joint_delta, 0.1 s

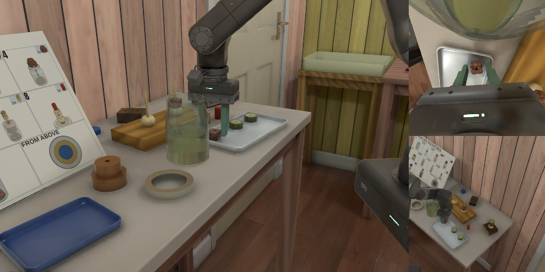R joints 17 39 92 0 50 -82, 495 -197 29, 0 0 -100, 91 -42 0, 41. Torso joints 435. Camera 551 628 340, -4 -93 -37, -100 5 -2

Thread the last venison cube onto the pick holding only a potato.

R500500500500501500497
